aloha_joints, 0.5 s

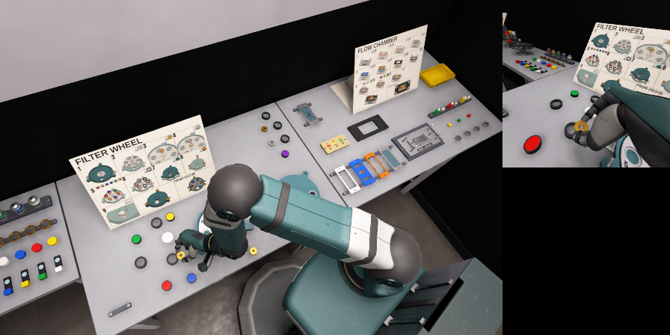R joints -34 67 122 -56 46, 433 297 928, 1 53 -85, 100 -2 0, 10, tips 16 28 124, 15 62 125, 7 45 64. Torso joints 870. Base. Camera 178 338 1943, 31 -37 -88, -65 -75 9
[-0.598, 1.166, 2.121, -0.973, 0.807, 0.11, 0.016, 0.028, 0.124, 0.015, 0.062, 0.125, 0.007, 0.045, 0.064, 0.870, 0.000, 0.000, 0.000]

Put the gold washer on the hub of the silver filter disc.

[-0.341, 1.195, 2.283, -1.165, 0.802, 0.00, 0.017, 0.038, 0.122, 0.017, 0.053, 0.123, 0.007, 0.045, 0.063, 0.870, 0.000, 0.000, 0.000]
